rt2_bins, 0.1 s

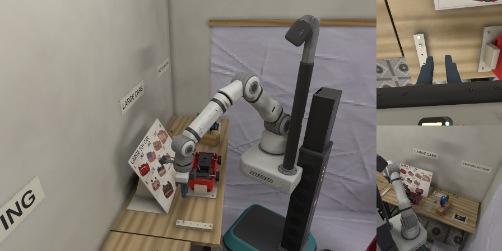R 173 630 136, 0 0 -100, 50 -87 0, 20. Camera -390 1251 867, 58 -68 -45, -76 -64 -2

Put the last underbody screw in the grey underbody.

0 123 137 122 128 128 128 209
